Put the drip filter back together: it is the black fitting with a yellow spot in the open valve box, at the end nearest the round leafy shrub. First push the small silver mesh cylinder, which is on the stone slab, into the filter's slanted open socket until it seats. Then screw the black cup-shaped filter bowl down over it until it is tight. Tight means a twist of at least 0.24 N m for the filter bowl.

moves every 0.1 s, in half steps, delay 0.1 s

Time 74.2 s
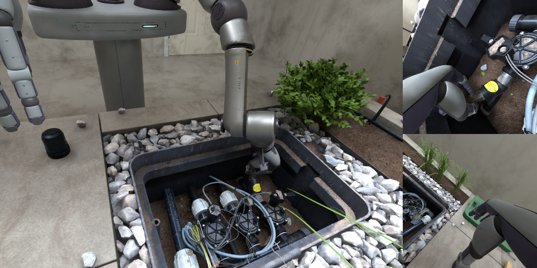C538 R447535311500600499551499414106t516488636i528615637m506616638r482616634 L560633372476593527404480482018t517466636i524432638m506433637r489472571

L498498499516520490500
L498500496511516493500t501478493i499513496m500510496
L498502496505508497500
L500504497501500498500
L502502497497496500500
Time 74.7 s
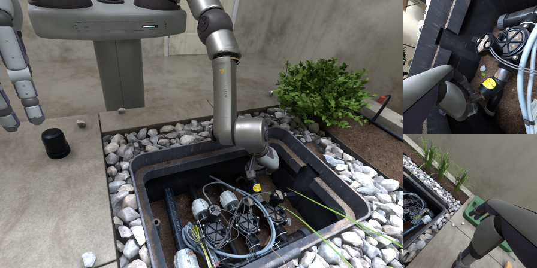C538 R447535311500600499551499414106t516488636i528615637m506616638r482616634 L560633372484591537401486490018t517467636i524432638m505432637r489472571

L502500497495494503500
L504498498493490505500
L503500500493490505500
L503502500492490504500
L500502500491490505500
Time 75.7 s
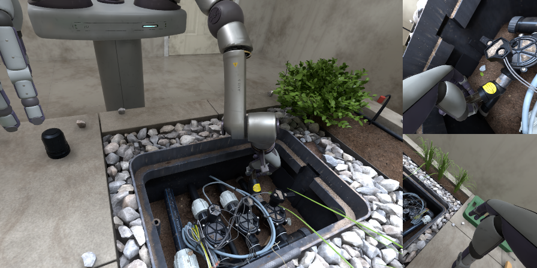C538 R447535311500600499551499414106t516488636i528615637m506616638r482616634 L560634371472594521406476477018t516467636i524433638m506432638r489472571

hold
hold
L499500502498496503500
L499502502493492505500
L500502500492492504500
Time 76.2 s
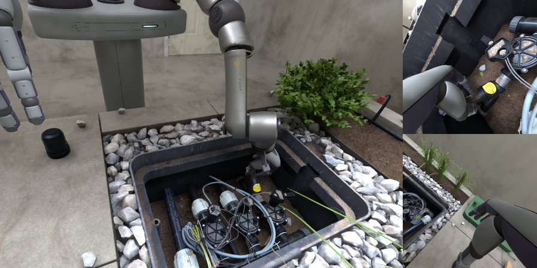C538 R447535311500600499551499414106t516488636i528615637m505616638r482616634 L560634371469593518407474475018t516466636i524432638m506432638r489472571

L500502500493496502500
hold
hold
hold
L498502499498498499500
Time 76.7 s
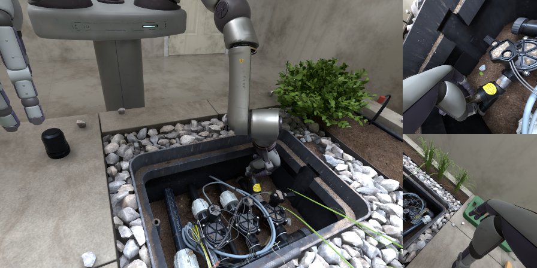C538 R447535311500600499551499414106t516488636i528615637m505616638r482616634 L560634371468594514407472474018t516466636i524433638m506432638r489472571

hold
hold
Lt502483495i499510497m500507497
Lt501494499i500503499m500502499
Lt500501500i500499500m500499500
Lt500501500i500499500m500499500
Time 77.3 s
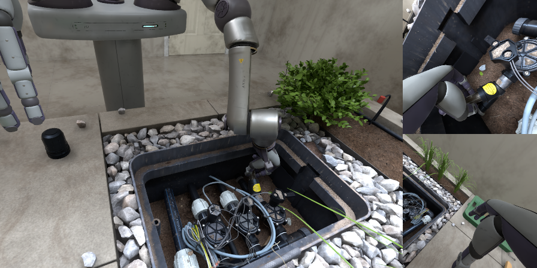C538 R447535311500600499551499414106t516488636i528615637m506616638r482616634 L559635371468594513408473473019t516467637i524432638m506432638r489472571

Lt500502500i500498500m500498500
Lt500502500i500498500m500498500
Lt501505500i501493500m500494500r500500503
Lt501506500i501493500m500493500r500499509
Lt501504500r500499512
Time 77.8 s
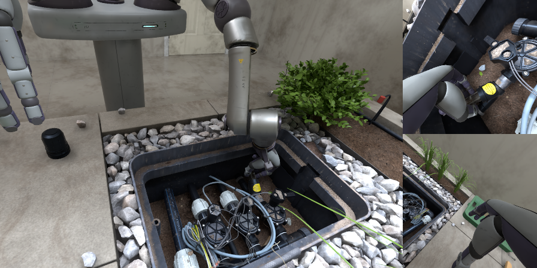C538 R447535311500600499551499414106t516488636i528615637m506616638r482616634 L559635371468594513408473473029t516472637i524426638m505427638r489472572

Lr500499512
Lr500498509
hold
hold
L502492497r500499501
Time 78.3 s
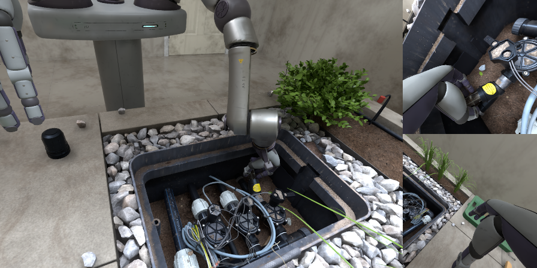C538 R447535311500600499551499414106t516488636i528615637m505616638r482616634 L559635371468594513408473473035t517475637i525423638m505423638r489470587

L505482494r500500501
L509468489
L510462488
L506474492
L502490497
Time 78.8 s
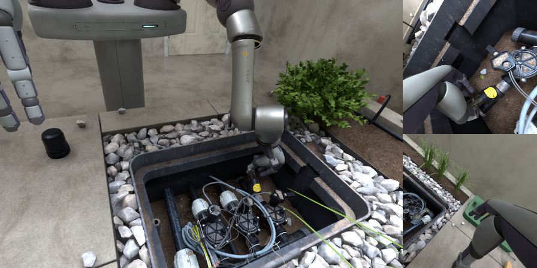C538 R447535311500600499551499414106t516488636i528615637m506616638r482616634 L561629369469594513408473473036t517475637i525423638m505423638r489470588

hold
hold
L484482485495496503500
L464462468490492510500
L447448460486488514500
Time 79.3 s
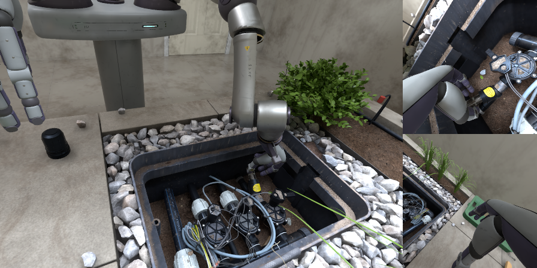C538 R447535311500600499551499414106t516488636i528615637m505616638r482616634 L557623365465593509409469472036t517475637i525423638m505423638r489470588

L438448463485484519500
L433446465484480523500
L434448468487476526500
L436450472490472525500
L438454476493472525500
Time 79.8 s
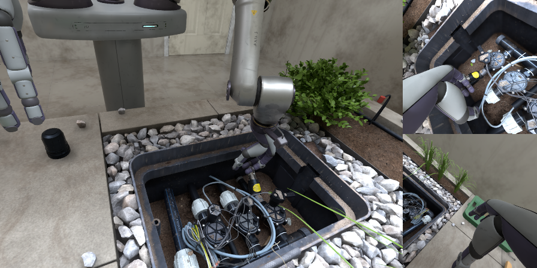C538 R447535311500600499551499414106t516488636i528615637m505616638r482616634 L541611355450586490422450462036t517475637i525423638m505423638r489470588

L441456478496472525500
L441458481497472526500t500503500i500497500m500497500
L443458482497472526500t500508500i501492500m500492500
L442460487499472527500t500513500i501487500m500487500
L443460488499472527500t500512500i501489500m500489500
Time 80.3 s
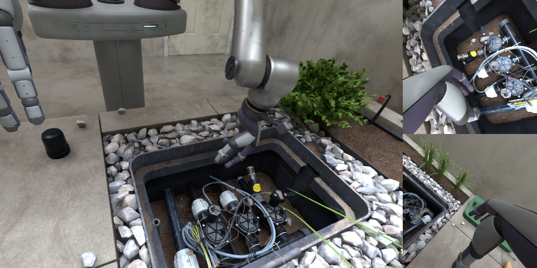C538 R447535311500600499551499414106t516488636i528615637m506616638r482616634 L523597349436571469451432445050t516481637i526415638m505415638r489470588

L442462489502472527500
L441464491503474528500t500503500
L438468494505474529500
L438470497506474528500
L437474498506476528500
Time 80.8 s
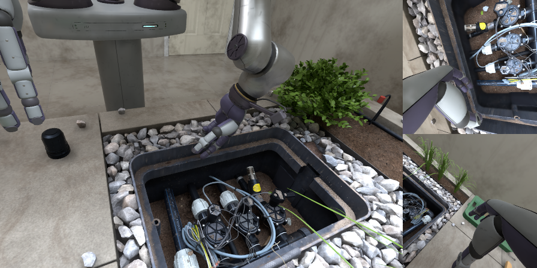C538 R447535311500600499551499414106t516488636i528615637m506616638r482616634 L506587346431555454485426435064t516489637i526409638m505409638r489470588

L436478500507476529500
L432482502510476529500
L428486504510476529500
L425490507510476529500
L426494510512478527500
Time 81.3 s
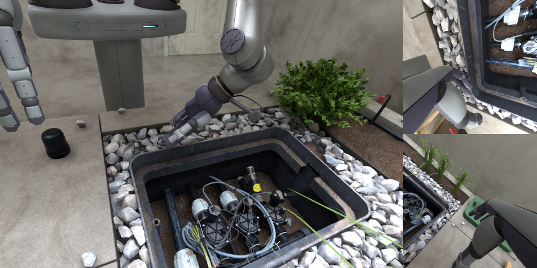C538 R447535311500600499551499414106t516488636i528615637m505616638r482616634 L489582346430543442516431429064t516489637i526409638m506409638r489470588

L424498511514478527500
L426500512516478525500
L428502514516478525500
L425502514518478525500
L429502512518478525500
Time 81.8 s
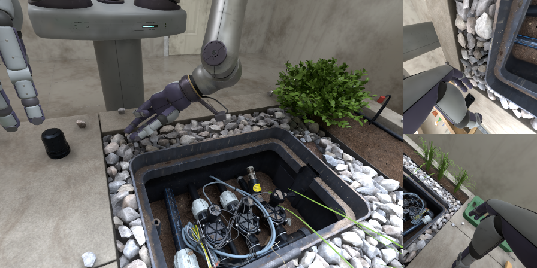C538 R447535311500600499551499414106t516488636i528615637m506616638r482616634 L467582349436535432549451428064t516489637i526409638m506409638r489470588

L430502513518478525500
L432504515518480525500
L432504512520480523500
L432506512520480523500
L434508512521482522500
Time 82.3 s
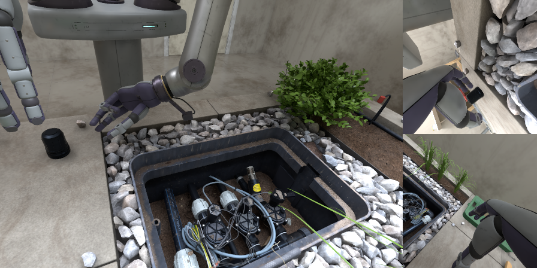C538 R447535311500600499551499414106t516488636i528615637m506616638r482616634 L448582352443535426572478434064t516489637i526409638m506409638r489470588

L437510511521482522500
L444510509517484517500
L451512507516486512500
L459514503511486509500
L468516502506488505500
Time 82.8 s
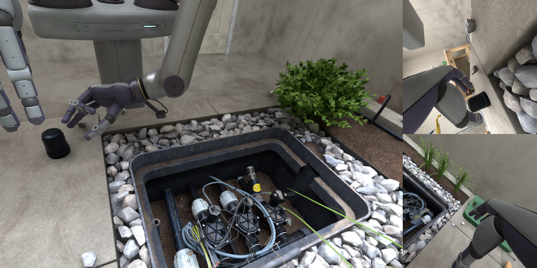C538 R447535311500600499551499414106t516488636i528615637m505616638r482616634 L433586354449540423583499444064t516489637i526409638m506409638r489470588

L482510501
hold
L500498500500500500500
hold
L500500497t500499500
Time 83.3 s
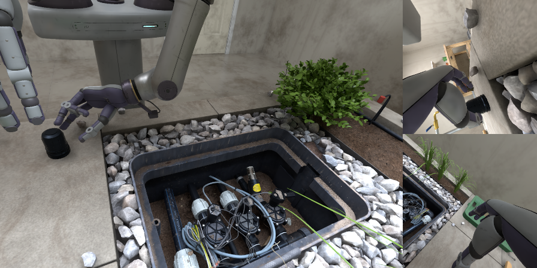C538 R447535311500600499551499414106t516488636i528615637m506616638r482616634 L431587354451540423584500446064t516489637i526409638m505409638r489470588

L493506489
L487510482t500498500i500501500m500501500
L485512478t500495500i500502500m500503500r500500499
L484514475t500498500m500502500r500499500
L486512476t500493500i500503500m500504500r500500499
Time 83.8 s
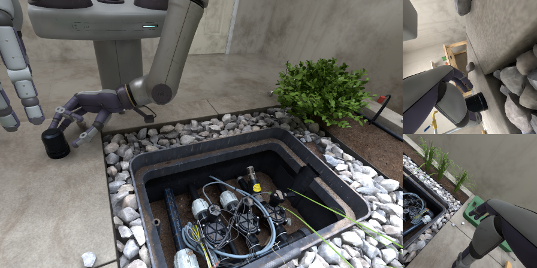C538 R447535311500600499551499414106t516488636i528615637m506616638r482616634 L428589349451540423584500446058t516485637i526410638m505411638r489469588

L488510480t500501500i500500499m500501500r500500501
L490508484i500501500
L492506488t500503500m500499500
L495504493
L498502499
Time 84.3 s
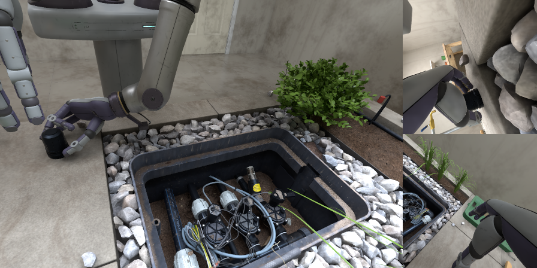C538 R447535311500600499551499414106t516488636i528615637m505616638r482616634 L425591345451540423584500446057t516486637i526412638m505412638r489469588

hold
Lt500497500i500503500m500503500
Lt500495500i500505500m500505500
Lt500495500i500505500m500505500
Lt500495500i499506500m500505500
Lt500496500i499506500m500505500
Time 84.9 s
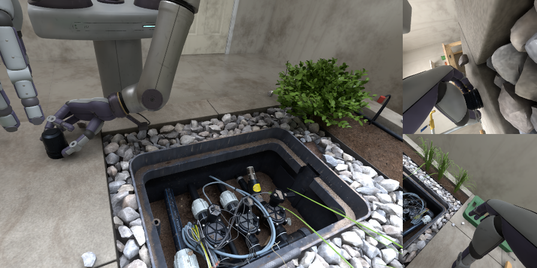C538 R447535311500600499551499414106t516488636i528615637m505616638r482616634 L425592345451540423584500446049t516481637i525416638m505416638r489469588

Lt500496500i499506500m500505500
Lt500496500i499506500m500505500
Lt500501500i500501500m500505500
Lm500506500
Lt501484497i499510498m500507498r500501498
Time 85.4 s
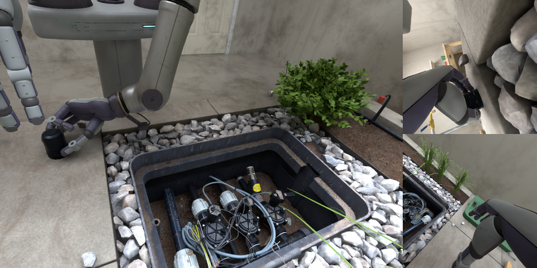C538 R447535311500600499551499414106t516488636i528615637m505616638r482616634 L425592345451540423584500446042t516481637i525421639m506423638r489469588

Lt503467491i499518495m500513494r500502495
Lt504455484i498522493m500518491
Lt504457485i498522493r500501495
Li498523493m500519492r500501495
Lr500501495
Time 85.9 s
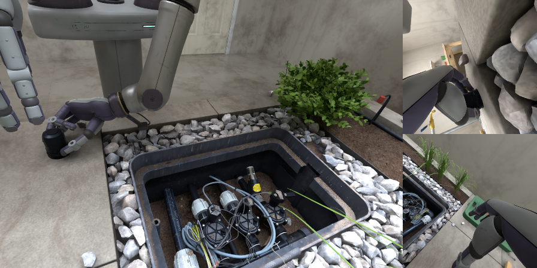C538 R447535311500600499551499414106t516488636i528615637m506616638r482616634 L425592345451540423584500446037t516478637i525423638m506424638r489471583

Lr500501495
Lr500501495
L500498500r500501495
L500492500r500501495
L500484500
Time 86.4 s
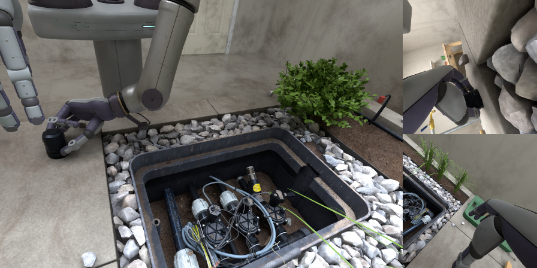C538 R447535311500600499551499414106t516488636i528615637m505616638r482616634 L425591345451540423584500446037t516478637i525423638m505425638r489473575

L500476500r500499497
L501472498
L515478497494508495500
L529488495486514489500
L538492494483518483500
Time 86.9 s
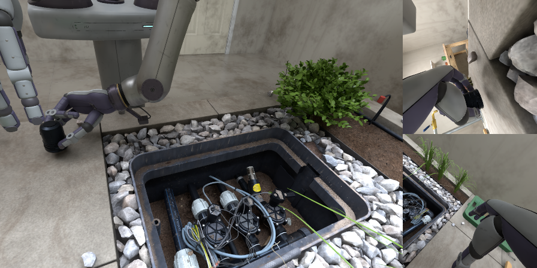C538 R447535311500600499551499414106t516488636i528615637m506616638r482616634 L428585344449539423582496443037t516478637i525423638m505424638r489472571

L541492494481520482500
L543492494479522481500
L543494494479522481500
L543494494481524479500
L543494494481524479500
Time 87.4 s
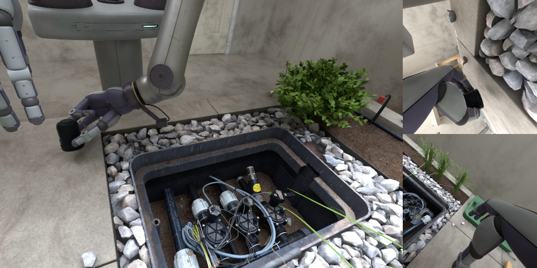C538 R447535311500600499551499414106t516488636i528615637m505616638r482616634 L439583343440534427567471431037t516478637i525423638m506424638r489472571

L545494495479524481500
L545494495479524481500
L545494495481524479500
L545496495481524479500
L545498495482524481500
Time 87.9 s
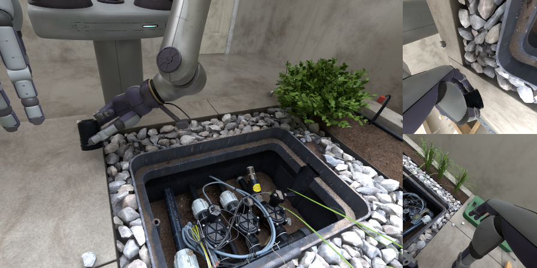C538 R447535311500600499551499414106t516488636i528615637m505616638r482616634 L451582342430533436542447427037t516478637i525423638m506424638r489472571

L545498495482526481500
L547498496482526481500
L547500496482526481500
L547502496483526479500
L547504496483528479500
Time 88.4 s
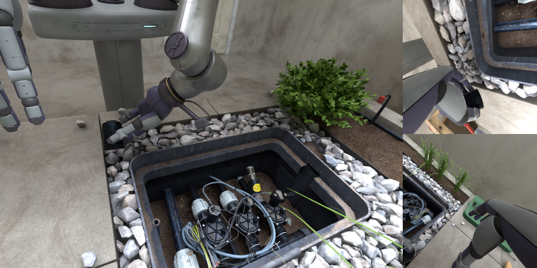C538 R447535311500600499551499414106t516488636i528615637m506616638r482616634 L463582342422536449512429430037t516478637i525423638m505424638r489472571

L547504496485528480500
L548506498485526480500
L549508496486526479500
L549510496488528480500
L547512496488528480500
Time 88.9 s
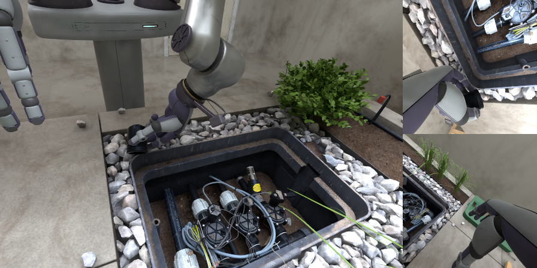C538 R447535311500600499551499414106t516488636i528615637m506616638r482616634 L477584342418546465480421442037t516478637i525423638m505424638r489472571

L548512498488528480500
L548512498488530480500
L550514499489530481500
L548516500491530480500
L548518500492530481500
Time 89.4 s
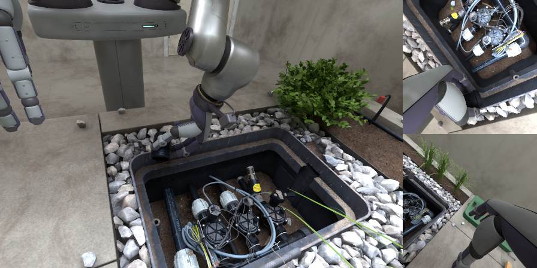C538 R447535311500600499551499414106t516488636i528615637m505616638r482616634 L490588342420557483452421461037t516478637i525423638m505424638r489472571

L548518500492530481500
L550518502495532481500
L549518503495532481500
L549520503497532482500
L550522504497532482500
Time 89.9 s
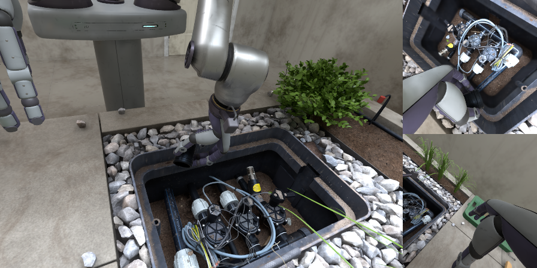C538 R447535311500600499551499414106t516488636i528615637m505616638r482616634 L504593343429570502430430483037t516478637i525423638m506424638r489472571

L547522505499532482500
L548522507499532482500
L549524509502532481500
L551524513504532483500
L548524513505532484500
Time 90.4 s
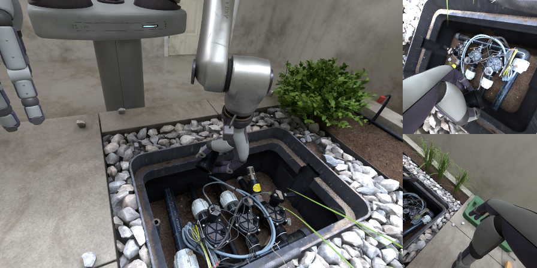C538 R447535311500600499551499414106t516488636i528615637m506616638r482616634 L519600346445581523418443506037t516478637i525423638m505424638r489472571

L550524514507532482500
L550526517509532482500
L552528521509532482500
L552530521511532483500
L555532524512530482500
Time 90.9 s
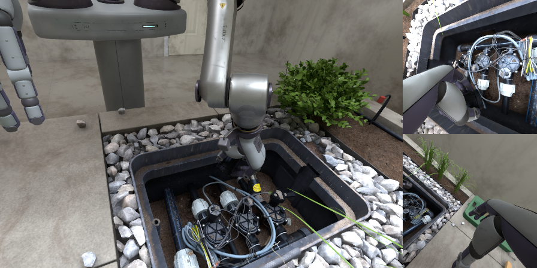C538 R447535311500600499551499414106t516488636i528615637m506616638r482616634 L534607352469585543415455528037t516478637i525423638m505424638r489472571

L557530525513528480500
L560532530516526480500
L561534533517524478500
L558534533516522477500
L555534534515520478500
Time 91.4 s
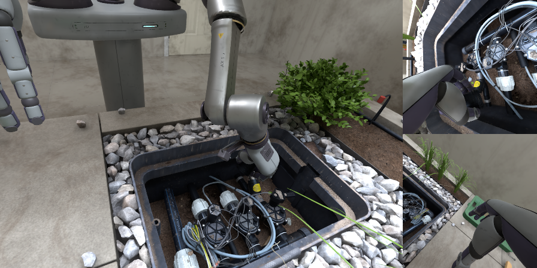C538 R447535311500600499551499414106t516488636i528615637m505616638r482616634 L551615361497580560417465543037t516478637i525423638m505425638r489472571

L548530533515516481500
L539526531514514486500
L532520528512512489500
L524516522510508490500
L516512515508506493500
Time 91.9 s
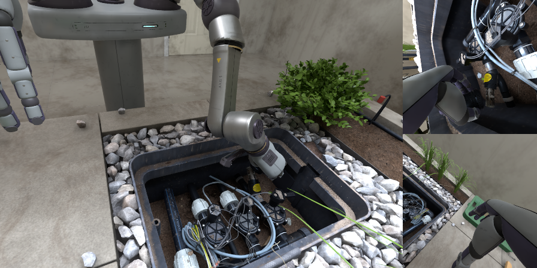C538 R447535311500600499551499414106t516488636i528615637m506616638r482616634 L563622369517571569419470551037t516478637i525423638m506425638r489472571

L510508510505504497500
hold
L500502503501502498500
hold
hold
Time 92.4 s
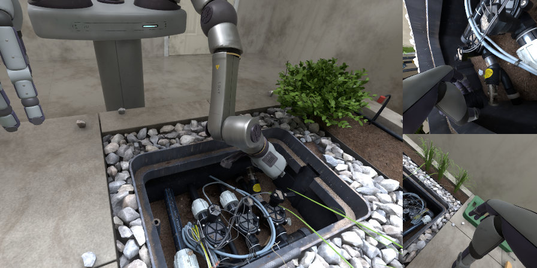C538 R447535311500600499551499414106t516488636i528615637m505616638r482616634 L565623371521568571420471552037t516478637i525423638m505425638r489472571

hold
L496502502
L495506503500498500500
L495508503
L493508505499498502500
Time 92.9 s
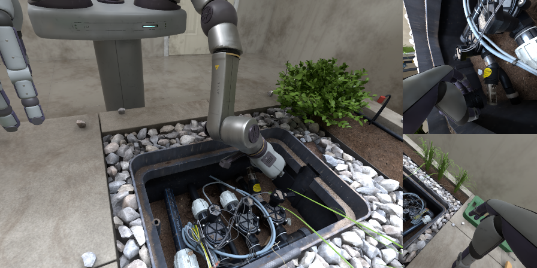C538 R447535311500600499551499414106t516488636i528615637m506616638r482616634 L564624372520568571419471551037t516478637i525423638m505425638r489472571

L493508505499498502500
L495508503499498502500
L495508503499498502500
L496506502
L496504502
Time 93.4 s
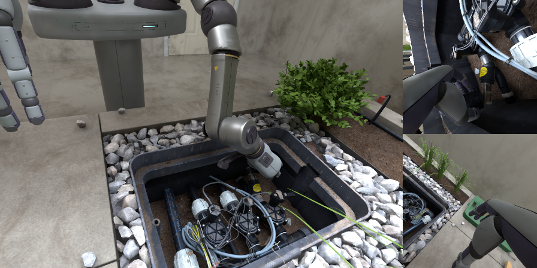C538 R447535311500600499551499414106t516488636i528615637m505616638r482616634 L563626373518569570419470550037t516478637i525423638m506425638r489472571

hold
L500500500
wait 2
L500502500499500502500
L499504502498498503500
L498504503498498503500
